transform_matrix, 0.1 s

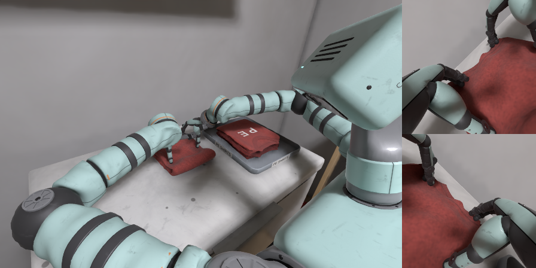R 641 -51 23, 10 16 -98, 98 13 12, 81, tips 13 -6 104, 18 89 104, 3 89 105. L 619 67 23, 10 -16 -98, -98 14 -12, 81, tips 13 8 103, 18 -89 104, 3 -89 105. Base. Camera 99 325 447, 67 -53 -51, -60 -80 5
right matrix: -0.149 0.984 0.096 0.641 0.978 0.133 0.159 -0.051 0.144 0.118 -0.983 0.023; gripper: 0.081; thumb: 0.013 -0.006 0.104; index: 0.018 0.089 0.104; middle: 0.003 0.089 0.105
left matrix: -0.157 -0.983 0.096 0.619 -0.977 0.140 -0.160 0.067 0.144 -0.119 -0.982 0.023; gripper: 0.081; thumb: 0.013 0.008 0.103; index: 0.018 -0.089 0.104; middle: 0.003 -0.089 0.105
base: 0.000 0.000 0.000

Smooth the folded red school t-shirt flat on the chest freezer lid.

right matrix: -0.149 0.984 0.095 0.643 0.978 0.133 0.159 -0.051 0.144 0.116 -0.983 0.029; thumb: 0.013 -0.005 0.104; middle: 0.003 0.090 0.105
left matrix: -0.157 -0.983 0.097 0.620 -0.977 0.140 -0.161 0.067 0.144 -0.120 -0.982 0.029; thumb: 0.012 0.005 0.104; middle: 0.003 -0.090 0.105
